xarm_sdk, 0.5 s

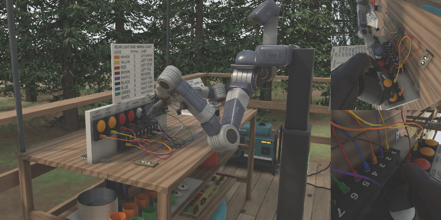R 685 42 132, 79 -16 -60, 0 97 -26, 0, tips 16 37 124, 16 58 124, 7 45 63, -10 43 56, -22 42 51. L 401 441 286, 71 0 -71, 1 100 0, 13, tips 15 -27 124, 15 -67 126, 6 -44 74, -10 -41 66, -21 -39 59. Base. Camera -224 1534 556, 45 -87 -20, -89 -46 0
right.set_servo_cartesian([685.3, 42.3, 132.4, -156.7, 49.4, -161.8])
right.set_gripper_position(0)
right.move_thumb(15.8, 36.5, 124.0)
right.move_index(15.9, 58.3, 124.3)
right.move_middle(6.6, 44.8, 63.1)
right.move_ring(-10.1, 42.9, 55.9)
right.move_little(-21.9, 41.7, 50.7)
left.set_servo_cartesian([401.4, 440.9, 286.2, 179.9, 45.0, 179.6])
left.set_gripper_position(114)
left.move_thumb(15.3, -27.4, 124.5)
left.move_index(14.9, -66.9, 125.8)
left.move_middle(6.2, -43.6, 74.2)
left.move_ring(-9.7, -40.7, 65.6)
left.move_little(-21.5, -38.8, 59.4)
base.move(0.0, 0.0, 0.0)

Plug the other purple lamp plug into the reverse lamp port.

right.set_servo_cartesian([686.9, 42.6, 131.3, -156.6, 49.4, -161.8])
right.move_thumb(17.7, 63.6, 111.0)
right.move_index(20.9, 32.3, 111.3)
right.move_middle(6.6, 44.7, 63.4)
right.move_ring(-10.3, 43.1, 55.7)
right.move_little(-21.2, 41.7, 51.4)
left.set_servo_cartesian([401.6, 441.2, 286.0, 179.9, 45.0, 179.6])
left.set_gripper_position(113)
left.move_thumb(14.9, -27.0, 124.0)
left.move_index(14.6, -66.8, 125.8)
left.move_middle(6.1, -43.7, 74.2)
left.move_ring(-9.7, -40.6, 65.0)
left.move_little(-20.8, -38.2, 58.5)
base.move(0.1, 0.0, 0.0)
